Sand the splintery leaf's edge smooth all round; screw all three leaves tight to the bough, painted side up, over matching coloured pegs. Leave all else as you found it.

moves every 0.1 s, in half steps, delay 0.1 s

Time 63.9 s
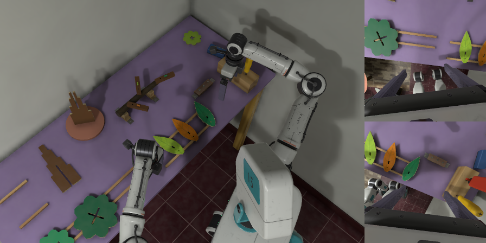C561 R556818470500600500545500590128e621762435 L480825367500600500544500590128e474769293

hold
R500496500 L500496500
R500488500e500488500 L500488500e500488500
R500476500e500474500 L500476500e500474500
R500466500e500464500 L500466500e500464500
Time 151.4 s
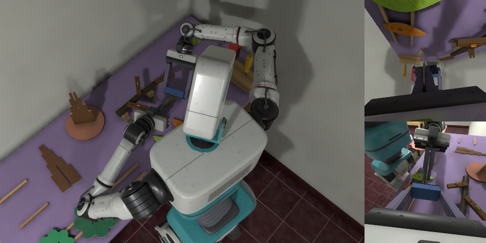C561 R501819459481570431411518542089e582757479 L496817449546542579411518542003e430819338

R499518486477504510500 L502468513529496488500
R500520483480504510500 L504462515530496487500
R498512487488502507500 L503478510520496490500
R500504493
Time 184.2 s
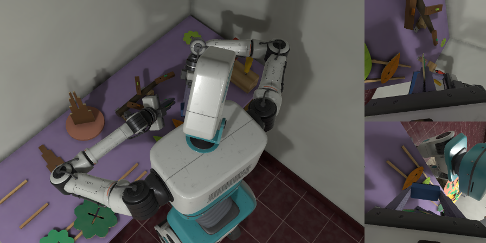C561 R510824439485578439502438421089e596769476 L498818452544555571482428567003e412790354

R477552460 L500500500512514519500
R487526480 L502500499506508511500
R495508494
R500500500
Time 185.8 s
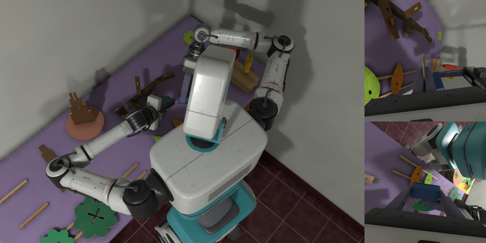C561 R511810449481584449461446426089e598761476 L498818451544558568519420556003e410781357

R466488505509576458500e453460510 L497510490516556561500e504408539
R469488506509580456500e444452509 L497508490514560559500
R468486507511582454500 L497508490515564556500
R469486506511582454500 L498508491514566555500
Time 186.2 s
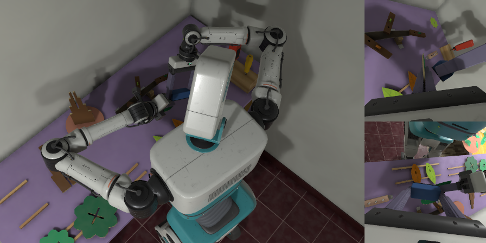C561 R504807451486593466412472462089e588752478 L497820449542571557572436527003e410761365

R471486504509582456500 L497508492514568552500
R472486503508578457500 L496508491513568548500
R478488501506564465500 L498506491509558538500
R483492500506546475500 L498504494506544528500
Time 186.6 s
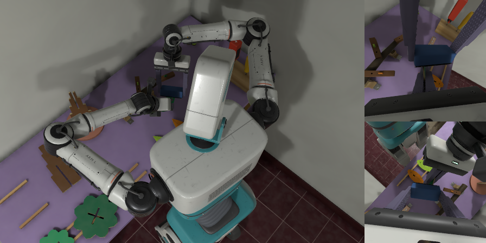C561 R497804452502597477403507521089e570743478 L497822447538581545592469478003e415748371

R493496500503524488500 L498502497504524515500
hold
R500498500500502500500
hold
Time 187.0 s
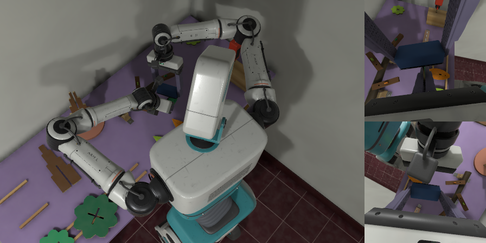C561 R495803452509597479411518542089e563740476 L496823446536585539589482458003e417745373

hold
hold
hold
R503518498
R504532495
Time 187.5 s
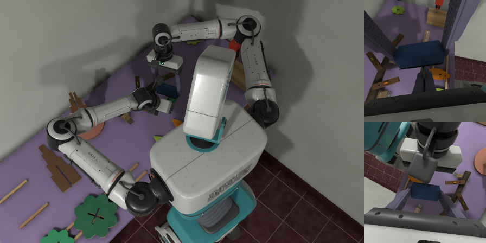C561 R495803452509597479411517542089e563740476 L496823446536585539589482458003e417746373

R500526490
R495512484
R490500477 L501498502
R488494477
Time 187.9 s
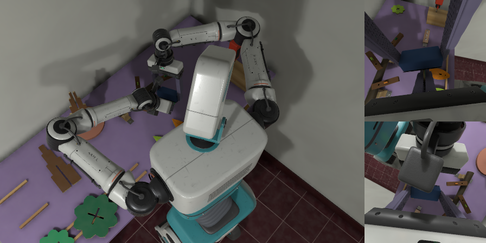C561 R495808450509597479411517543089e563742477 L496823446536585539589482458003e417746373

R497502492497500500500
R508510511 L502494506503500500500
R515516524
R516516521
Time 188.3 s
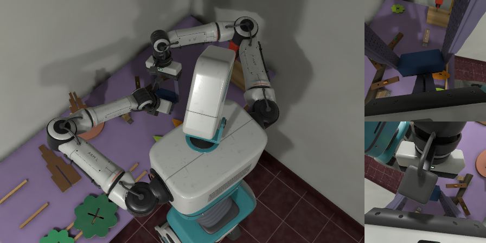C561 R494807449509597478411518542089e562742477 L496824446535585539589482458003e417746373

R505508504
R495500486
R494500485
hold
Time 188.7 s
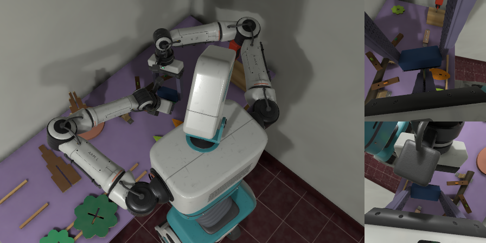C561 R495808451509597478411518543089e563742477 L496823446535585540589483458003e417746373

hold
hold
R493496480 L502494503502500499500
R488492474496500501500
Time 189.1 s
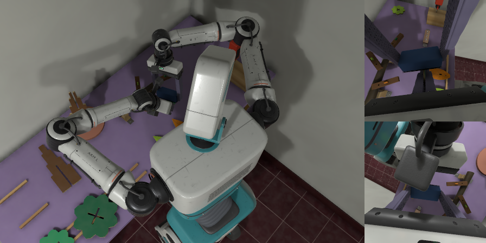C561 R495808450509597479411518543089e563742477 L496823446535585540589483458003e417746373

R496500491 L501496504502500499500
R510512513497500502500 L502496506502500499500
R518518524
R518520524 L501494502502500499500
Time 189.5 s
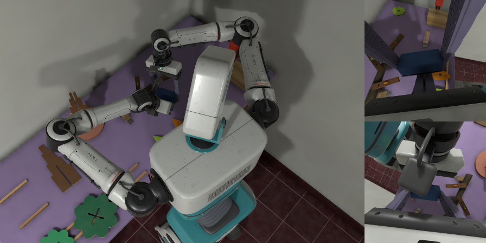C561 R494807449508597477411517542089e563742477 L496823446536584541589482458003e417746372

R505510504499500498500e504496499
R492498483499500498500e489488496 L497494500503500498500
R483488468e482492496 L498494501
R482488466498500501500e482494496
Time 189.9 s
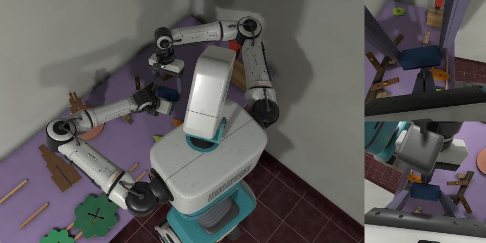C561 R495808451508597476411518542089e564742477 L496823446537583542589482458003e416746372

R497502490497500502500
R511514514494500502500 L501498504503500500500
R520524530
R520524530 L500496500502498499500
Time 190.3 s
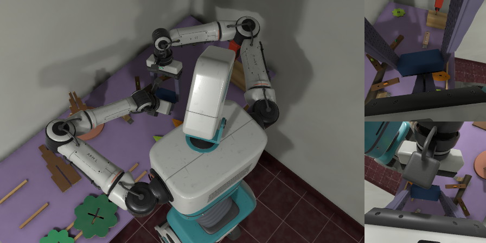C561 R494807449507597475411518542089e564742477 L497823447537583542589482458003e416747372

R508510507500500500500 L500494500503498498500
R493496480498500501500
R482486466
R481486464497500500500 L500496503502500499500
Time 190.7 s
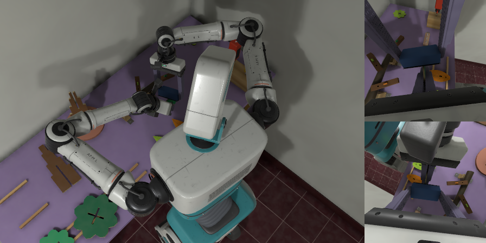C561 R496808452507596474411517542089e566743477 L497823446537582544589482458003e415747371

R497500490 L500496503502500499500
R513516518496502501500 L501496504502500499500
R522526533496502501500
R521526532498500501500
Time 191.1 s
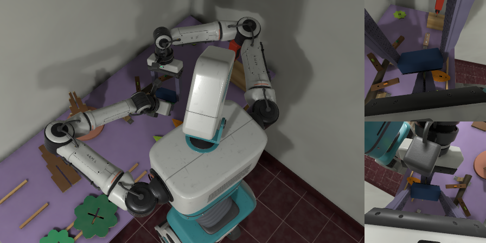C561 R495807450506596473411518542089e565743477 L497823447537581544589482458003e415747371

R508512507500500500500 L499494498504500499500
R493496480500500500500 L500494500
R482486466 L500496500503498498500
R481484464
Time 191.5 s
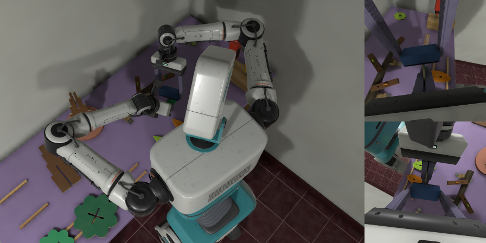C561 R496809453505596472411518543089e567744478 L497823446538580546589482458003e415748370

R497500490496500501500 L501498504502500499500
R513516518494500502500 L501498504502500499500
R522528533
R520526530
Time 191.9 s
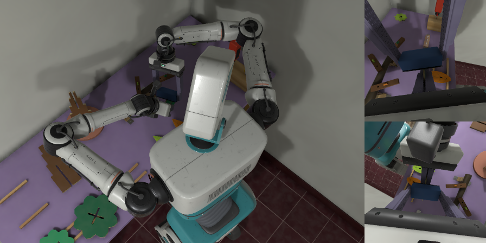C561 R495808451505595470411518542089e567744478 L497823447538580547589482458003e415748370

R506510505500500500500 L500494500504500499500
R491494482497500500500 L500494500506500498500
R482484466
R481484464498500501500
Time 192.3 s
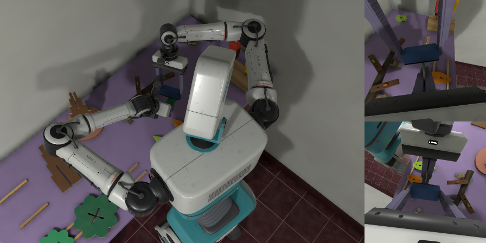C561 R497809454504595469411518542089e569746478 L497822447538579548589482458003e414749369

R495498486
R510514510
R511516514
hold
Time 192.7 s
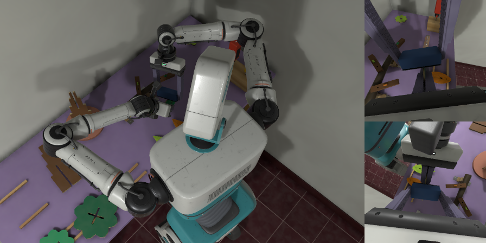C561 R495808451504595469411517542089e568745478 L497823447539579548589482458003e414749370

R503506500
hold
R504508502
R512518516
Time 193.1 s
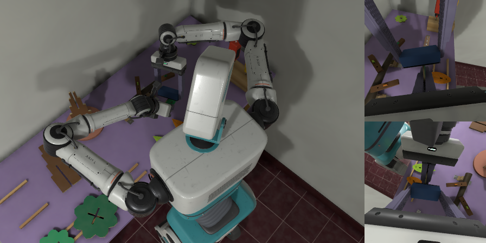C561 R496808452504595468411517542089e568746478 L497823447539579548589482458003e414749370

R519524526497500500500 L498496501503498498500
R508510507496502501500 L500496503505498496500
R491494482 L498494501506498498500
R479482466
